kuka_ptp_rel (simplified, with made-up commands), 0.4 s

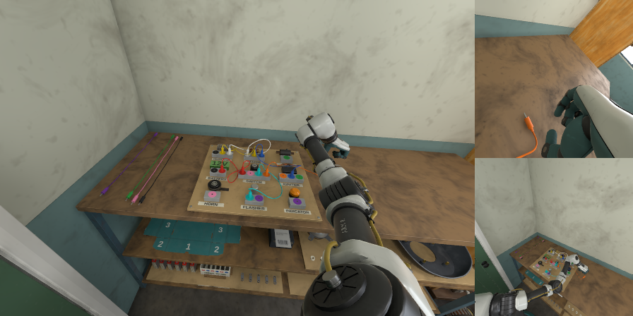R joints 35 62 51 8 -93 79, 291 -815 93, -7 -6 -100, -47 -88 9, 12, tips 17 28 106, 17 66 108, 6 43 74, -10 40 66, -21 39 60. Torso joints 309. Base. Head -41 34. Camera 90 -65 561, 59 -54 -60, -65 -76 4

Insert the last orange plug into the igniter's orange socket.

PTP_REL {A1 -16.41, A2 2.15, A3 6.64, A4 9.92, A5 5.83, A6 26.58}
GRIP(12.5)
